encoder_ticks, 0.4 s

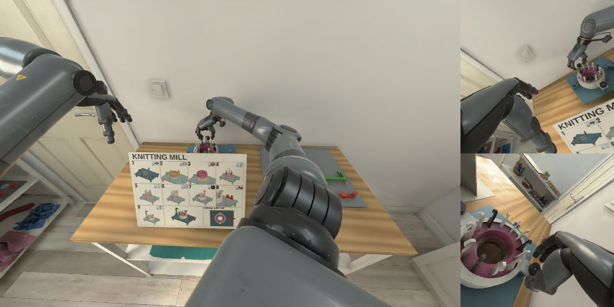R joints 18 71 -8 70 90 -61 -48, 575 -595 919, 7 -12 -99, 87 49 0, 41, tips 20 19 123, 26 76 125, 6 76 125, -13 40 67. L joints 94 8 -53 64 67 -74 23, 602 -232 1166, 0 1 -100, -65 76 0, 96, tips 17 13 122, 29 -106 123, 6 -107 125, -18 -107 121. Torso joints 664. Base. Head -58 42. Camera 93 -71 1426, 39 -63 -67, -85 -53 0
2255,2853,1956,2846,3077,1356,1504,41,20,19,123,26,76,125,6,76,125,-13,40,67,3116,2137,1449,2779,2813,1203,2311,96,17,13,122,29,-106,123,6,-107,125,-18,-107,121,664,0,0,2048,1388,2527

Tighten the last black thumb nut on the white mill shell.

2391,2801,1906,2698,3050,1322,1442,42,17,18,123,26,76,125,6,76,125,-13,41,66,3117,2137,1449,2783,2811,1202,2315,96,17,13,122,29,-106,123,6,-107,125,-18,-107,121,664,0,0,2048,1388,2527
